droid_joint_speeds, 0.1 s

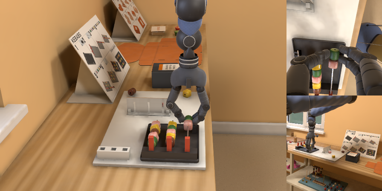R joints 106 9 -112 123 -66 3 2, 527 93 64, 0 1 -100, -94 -34 0, 21, tips 0 -22 176, 15 22 178, -15 22 178. Torso joints 712. Base. Camera 147 1182 651, 41 -82 -40, -90 -43 -4

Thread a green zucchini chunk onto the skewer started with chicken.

[-0.01, -0.04, 0.02, -0.01, -0.01, 0.00, 0.04, 0.96, 0.000, 0.000, 0.000, 0.000, 0.000, 0.000, 0.000, 0.000, 0.000, 0.000, 0.000, 0.000, 0.00]
